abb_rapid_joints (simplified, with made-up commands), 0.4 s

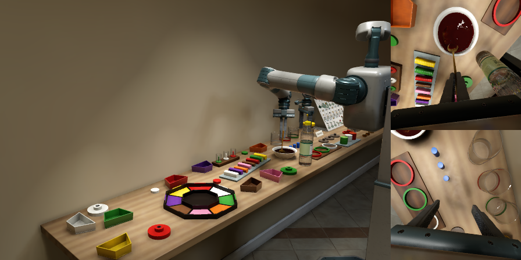R joints 49 53 -49 96 -113 98 -27, 597 -415 123, 0 0 -100, 86 -51 0, 94. L joints 96 1 -116 86 107 -83 -157, 531 -12 163, -18 28 -94, -84 -54 0, 6. Torso joints 859. Base. Camera -574 1843 764, 69 -68 -26, -71 -71 -1
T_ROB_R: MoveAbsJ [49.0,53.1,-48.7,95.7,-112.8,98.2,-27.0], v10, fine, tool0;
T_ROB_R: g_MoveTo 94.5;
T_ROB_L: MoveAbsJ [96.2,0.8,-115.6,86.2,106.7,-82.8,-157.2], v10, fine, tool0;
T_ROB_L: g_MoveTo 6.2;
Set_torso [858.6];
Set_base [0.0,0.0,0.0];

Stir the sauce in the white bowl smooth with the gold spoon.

T_ROB_R: MoveAbsJ [49.0,53.0,-48.7,95.5,-112.9,98.1,-27.1], v10, fine, tool0;
T_ROB_L: MoveAbsJ [94.9,-7.5,-114.1,80.4,109.0,-84.3,-154.5], v200, fine, tool0;
T_ROB_L: g_MoveTo 0.0;
Set_torso [859.5];
Set_base [0.0,-0.1,0.0];
